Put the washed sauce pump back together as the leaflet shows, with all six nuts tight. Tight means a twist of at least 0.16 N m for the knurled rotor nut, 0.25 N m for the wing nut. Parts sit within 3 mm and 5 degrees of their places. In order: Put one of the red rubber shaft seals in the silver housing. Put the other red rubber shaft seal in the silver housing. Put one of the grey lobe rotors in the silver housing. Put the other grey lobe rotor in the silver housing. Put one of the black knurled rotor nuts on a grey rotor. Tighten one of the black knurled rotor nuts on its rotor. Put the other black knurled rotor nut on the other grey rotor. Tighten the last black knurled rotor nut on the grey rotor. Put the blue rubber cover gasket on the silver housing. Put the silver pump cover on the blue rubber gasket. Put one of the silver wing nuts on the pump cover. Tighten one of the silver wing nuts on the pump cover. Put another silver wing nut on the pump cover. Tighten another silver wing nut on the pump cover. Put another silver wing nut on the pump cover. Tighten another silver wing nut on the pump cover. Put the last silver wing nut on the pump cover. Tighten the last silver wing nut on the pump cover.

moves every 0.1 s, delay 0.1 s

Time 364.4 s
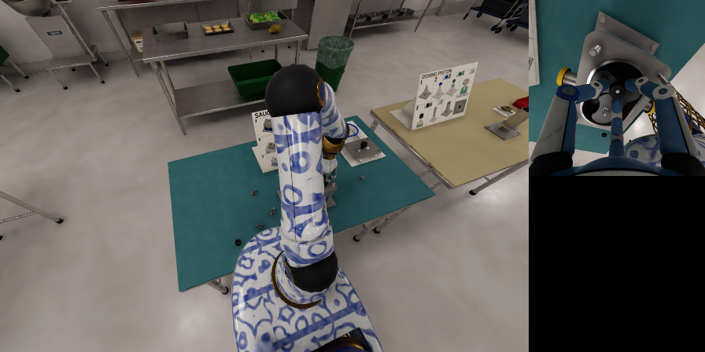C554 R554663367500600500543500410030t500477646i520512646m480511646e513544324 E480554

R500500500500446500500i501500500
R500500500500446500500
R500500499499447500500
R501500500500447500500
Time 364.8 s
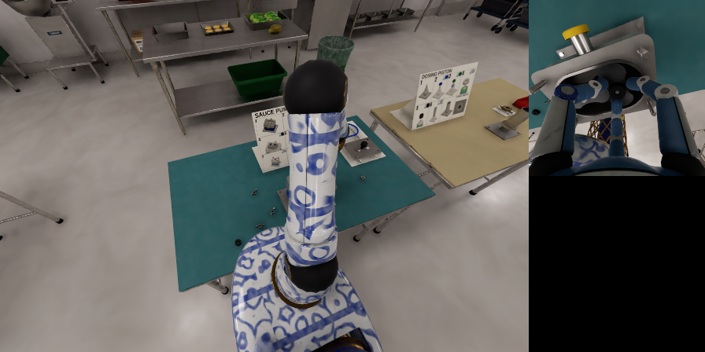C554 R554663367500600500596500471032t500477646i521512647m479512646e520541322 E480554

R500500500500446500500i499500500
R500500500500446500500
R499500500499447500500
R499500500499447500500i502496500
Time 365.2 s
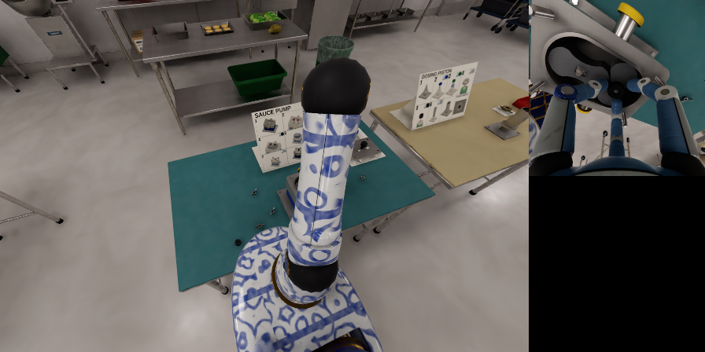C554 R554663367501600500586499551031t500477646i520513646m479512646e526540319 E480554

R500500500500446501500
R500500500500446501500
R500500500499446500500
R500500500499446500500i500501500
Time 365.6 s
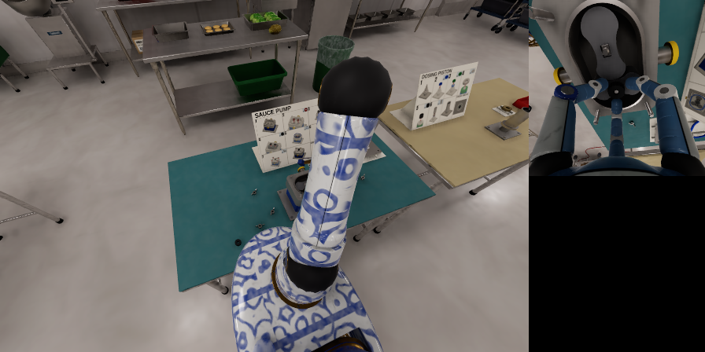C554 R554663367500600500519500598031t500477646i521511646m479512646e532539318 E480554

R500500500500447500500
R501500500500447500500
R500500500500446500500
R500500500500447500500
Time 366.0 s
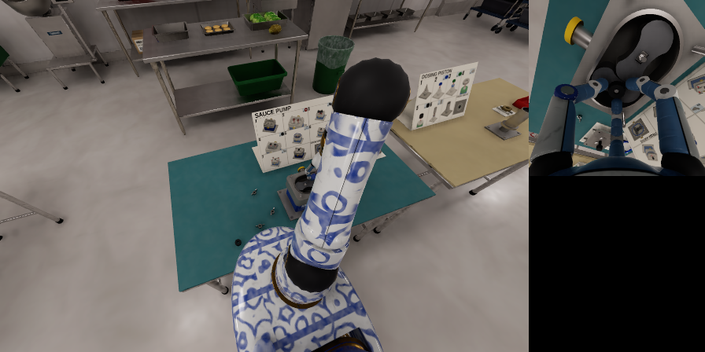C554 R554663367500600500440500580031t500477646i520512646m479512646e537539316 E480554

R500500500500447500500
R500500500499446500500
R500500500499446500500
R500500500500447500500
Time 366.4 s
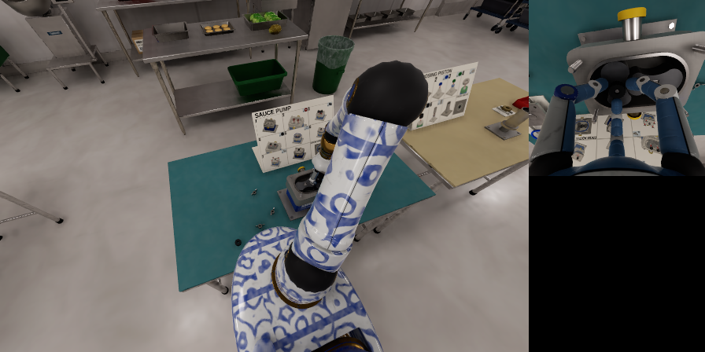C554 R554663367500600500400500509031t500477646i521512646m479512646e543539314 E480554

R500500500500447500500
R500500500500446500500
R500500500500446500500
R500500499500447500500
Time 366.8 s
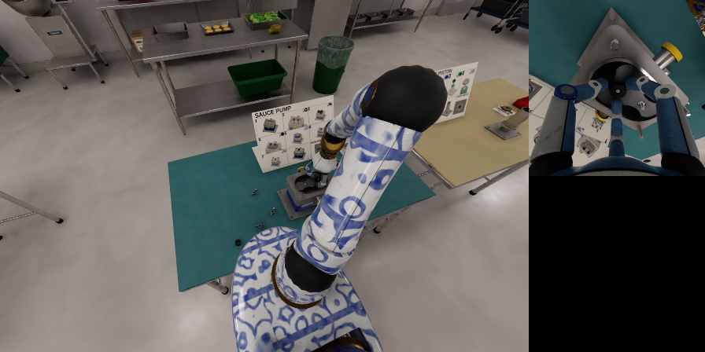C554 R554663367500600500426500433031t500477646i521512646m479512646e548540312 E480554

R500500499500447500500
R500500500500450500500e520505495
R500500500500469500500
R501500500500490500500
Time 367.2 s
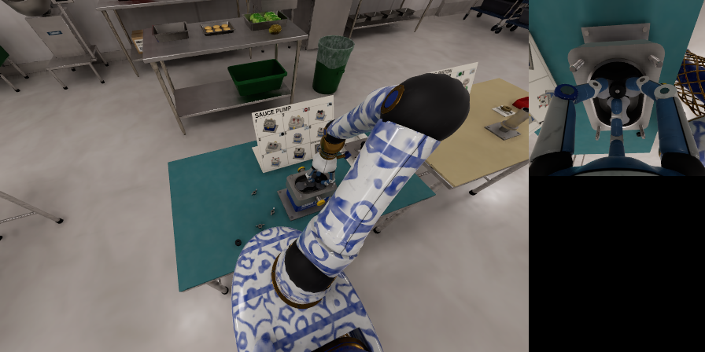C554 R554663367500600500484500401031t500477646i521512646m479512646e554541310 E480554

Rt500499500
hold
Rt500503500i498499500m502499500
Rt500505500i496498500m504498500
hold
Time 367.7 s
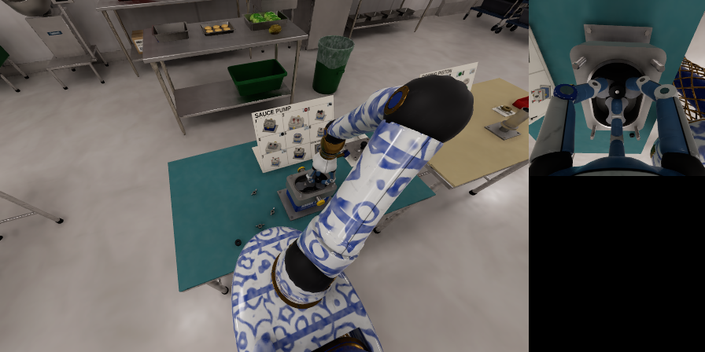C554 R554663367500600500485500401029t500478646i520511646m480511646e555541310 E480554

Rt500505500i496498500m504498500
Rt500505500i496498500m499500500
Rt500502499i497499499m503498499
Rt500506496i491495495m509494495
Rt500511494i485491492m516491492
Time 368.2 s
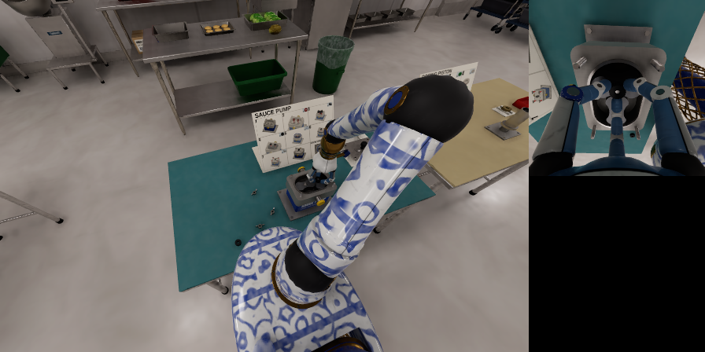C554 R554663367500600500485500401023t500482647i517510647m482510647e555541310 E480554

R500500500500504500500t500510495i487492493m514492493
R500500500500522500500i487493493
R500500500500542500500
R500499500500550500500t500510496i485495493m514492493
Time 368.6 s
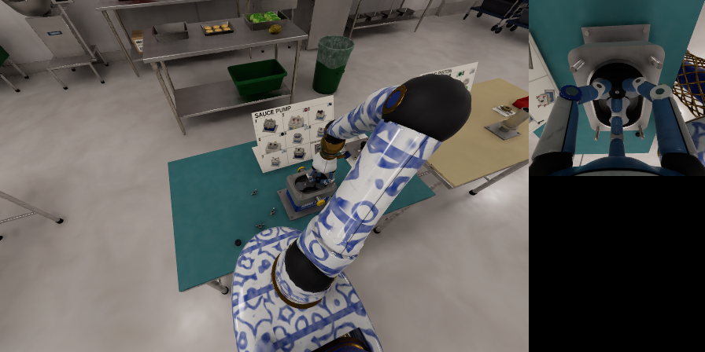C554 R554663367500600500462500407020t500483646i517507646m484510646e552541311 E480554

R500499500500552500500t500511495i484495492m514491492
R500500500500552500500i483495492
R499499500500552500500m514490492
R499499500500552500500
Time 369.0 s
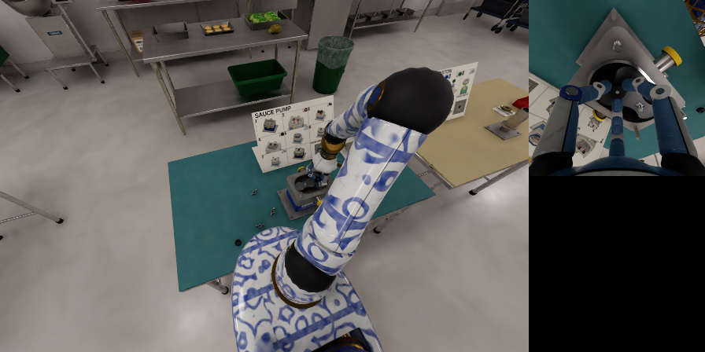C554 R554663367500600500407500463020t500483646i517507646m484510646e547540313 E480554

R499499501500551500500
R499499501500551500500
R499499501500552499500
R500499501500552499500i483496492
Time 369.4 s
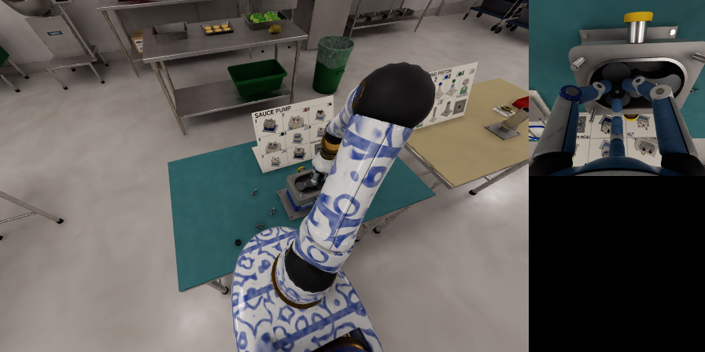C554 R554663367500600500409500541020t500483646i517507646m484509646e541539315 E480554

R500499501501552500500
R500499501501552500500
R500499501500552500500
R500499501500551500500
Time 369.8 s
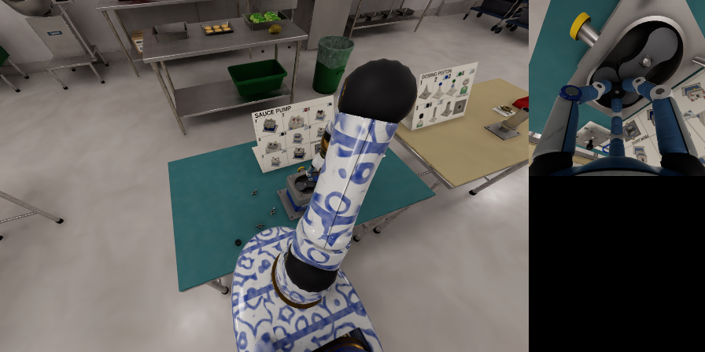C554 R554663367500600500466500594020t500482646i516508646m484509646e536539316 E480554

R500499501501551500500
R500499501501552500500
R500499501500552500500
R500499501500552500500
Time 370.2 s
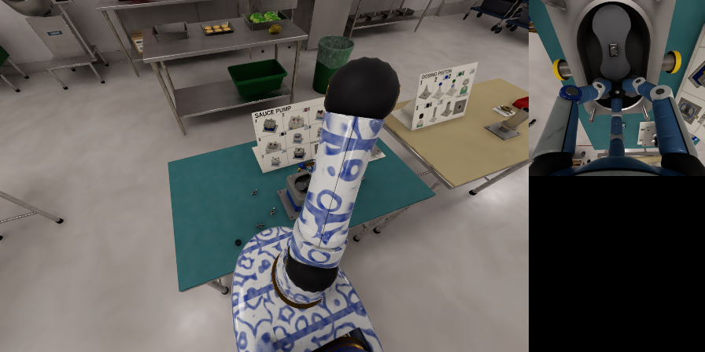C554 R554663367500600500544500590020t500482646i516508646m484509646e531539318 E480554

R501499501500552499500
R501499501500552499500
R501499501500552500500
R501499500501551500500
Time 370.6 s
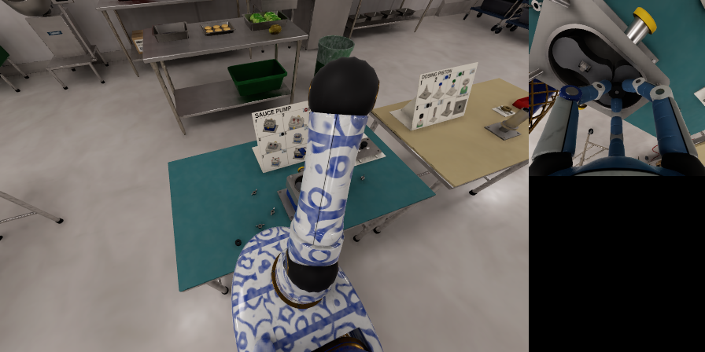C554 R554663367500600500595500531020t500482646i516508646m483509646e526540320 E480554

R500499500501551499500
R500499500500552499500
R500499500500552500500
R500499500500552500500
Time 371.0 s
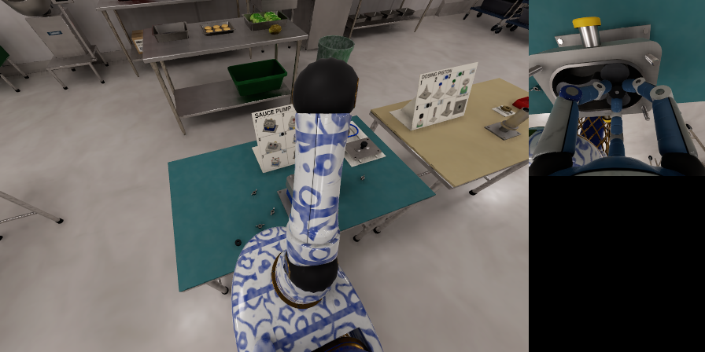C554 R554663367500600500588500453020t500483646i516509646m483509646e520542322 E480554

R500499499500552500500
R500499499500552500500
R500499500500548499500i482496492
R500499500500530499500i480500491m512487492
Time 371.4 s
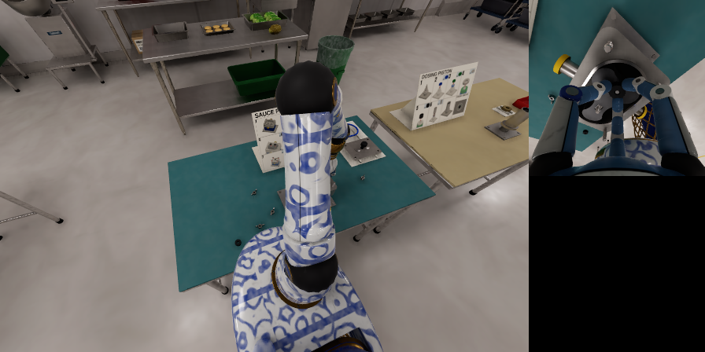C554 R554663367500600500529500404020t500483646i517506646m486512646e513544325 E480554

hold
Rm510484492
hold
Ri480501492m510483492
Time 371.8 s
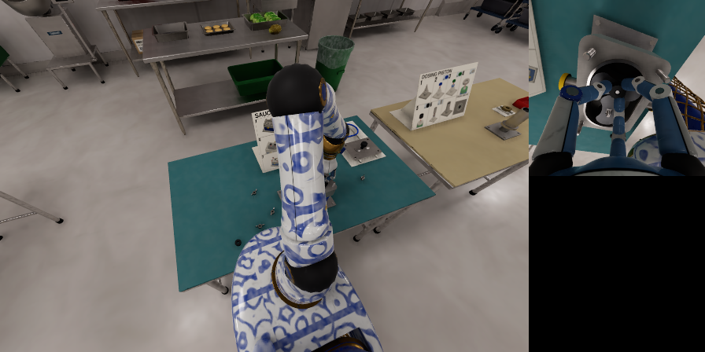C554 R554663367500600500512500401020t500483646i517506646m486513646e512545325 E480554

hold
Ri480502492m509483492
R500498499
hold
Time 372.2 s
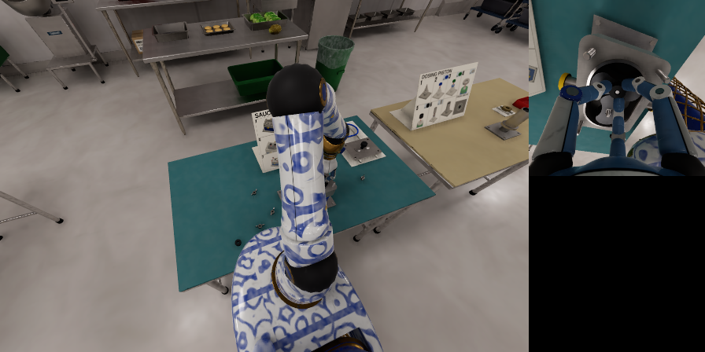C554 R554663367500600500512500401020t500483646i516508646m485511646e512545325 E480554

Rm510482492
hold
R499498500
Rt500517491i474496486m516479486
Rt500518490i473495484m518479484
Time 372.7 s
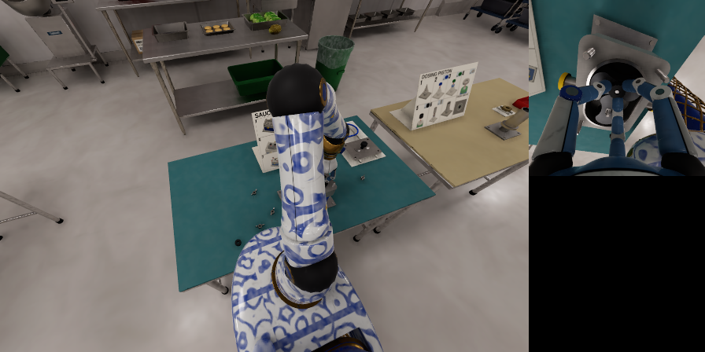C554 R554663367500600500512500401020t500483646i516509646m485510646e512545325 E480554

R500498500500507500500i472495484m518479484
R500498500500519500500
R499498500500520500500m518478484
hold
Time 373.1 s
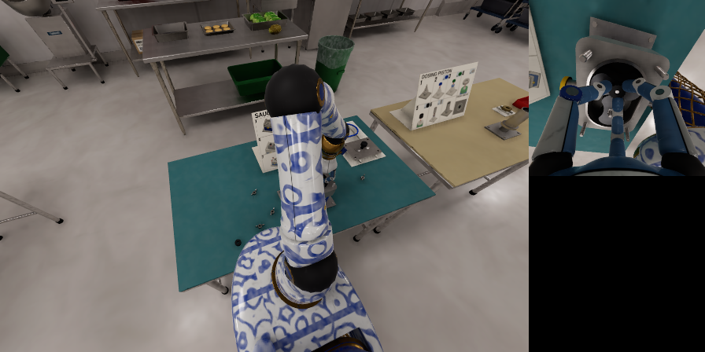C554 R554663367500600500496500400019t500483646i516509646m485510646e510545326 E480554

R500498500500503500500
hold
hold
Rt501522487i468492479m523475479
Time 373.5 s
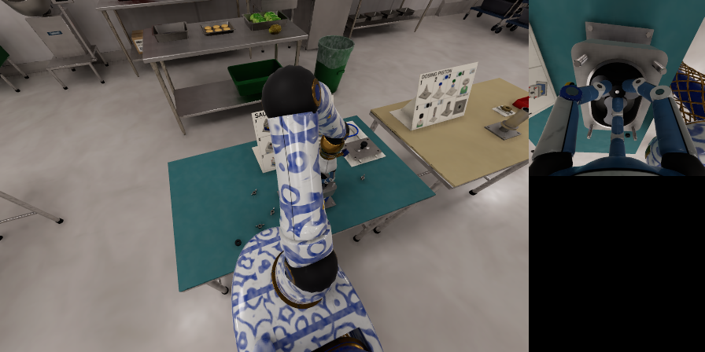C554 R554663367500600500491500400019t500483646i516509646m485510646e510546326 E480554

R499498500500503500500t501523486i467491478m524475477
R499498500500513500500m524474477e499499499
R499498500500521500500
R500498499500516500500i466492478
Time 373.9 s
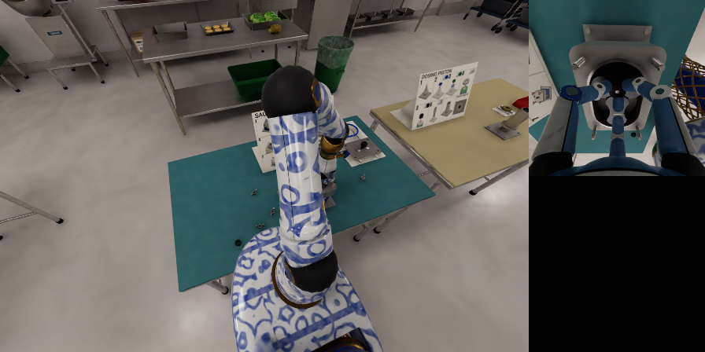C554 R554663367500600500476500403019t500483645i517507646m487512645e509546326 E480554

hold
R499498500t501523486i465495478m522470476
hold
Rt501518490i473493484m520477482
R499498500500498500500t500506497i490498496m507492496
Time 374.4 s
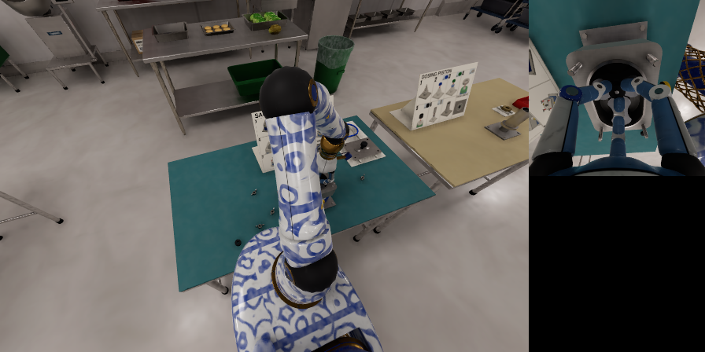C554 R554663367500600500471500404019t500483645i516506645m486512645e509546326 E480554

R499497500500496500500t500499500i500501500m499500500
R499497500t500499500i501501500m499500500
R499497500t500499500i500501500m498500500
R499495499t500498499i500501499m498500499
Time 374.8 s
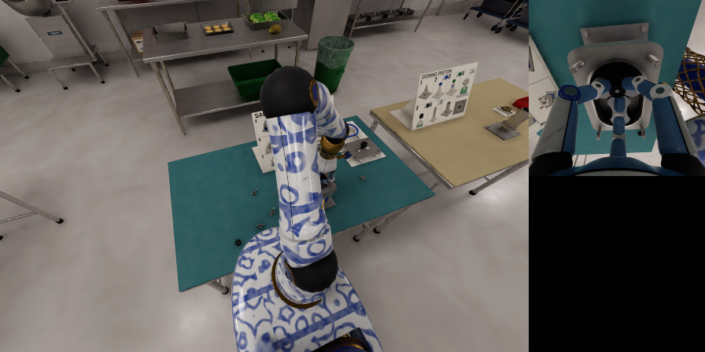C554 R554663367500600500475500403024t500481646i519507646m485514646e509546326 E480554

R500492499t500497500i501502499m497501500
R500491500t500498500
R500491500t500498500i502503500m497500500
R500494500t500498501i502503501m497499501
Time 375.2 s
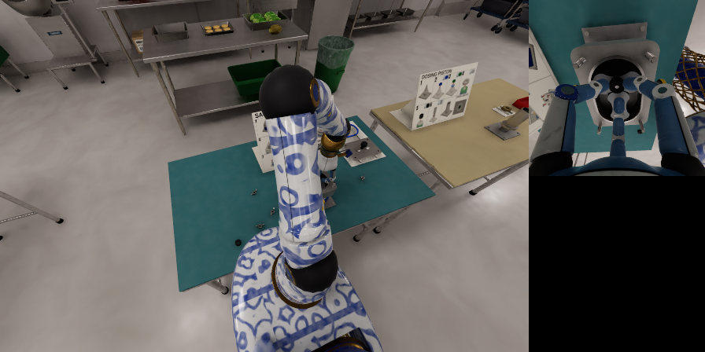C554 R554659367500600500474500403028t500478646i520508645m483514646e509544323 E480554

Rt500498501i501503501m497499501
Rt500498501
Ri501502500m498499500
Ri501501500
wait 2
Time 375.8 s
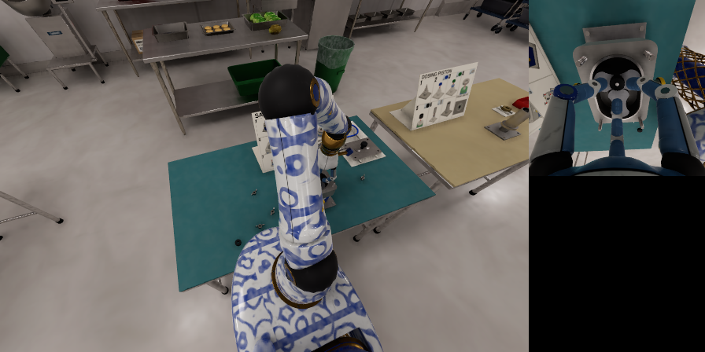C554 R554658367500600500474500403033t500476647i522512646m478512647e509544323 E480554

R500501500
hold
hold
hold
R495492499500494500500t500499500i500501500
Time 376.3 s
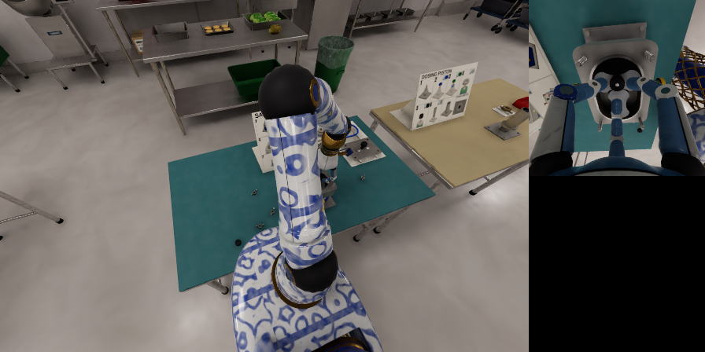C554 R554659367500600500474500403034t500476647i522512646m478512647e509544323 E480554

R486485497500487500500
R466485493500474500500
R447488491500461500500
R438493488500456500500
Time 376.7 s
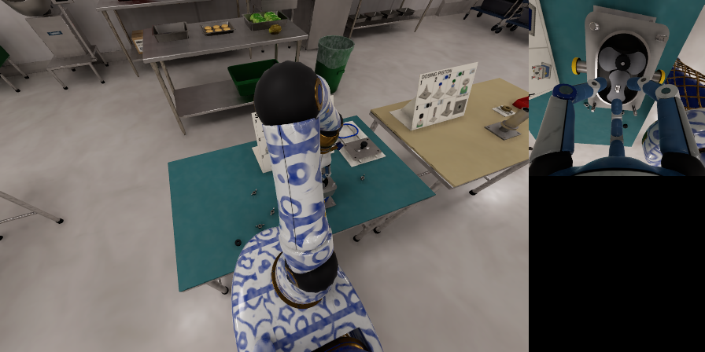C554 R539653364501600500513500401034t500475647i522513646m478512646e507537311 E480554

R437498487499454501500
R437503486499453501500
R437508484499454501500
R437510482500454501500
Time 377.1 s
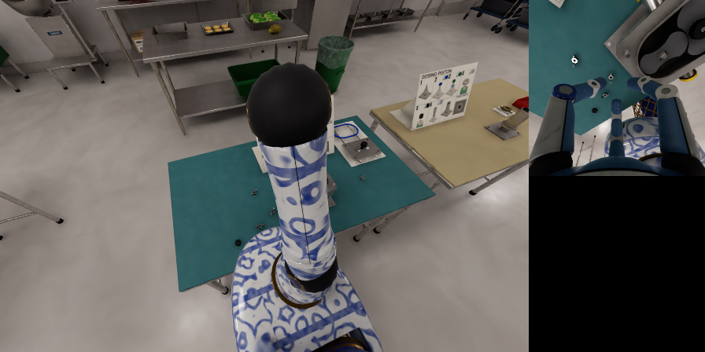C554 R511654358501600500575500434034t500475647i522513646m478512647e505534300 E480554

R438511481500454501500
R439512479499453501500
R440512476499453501500
R441511474499454501500
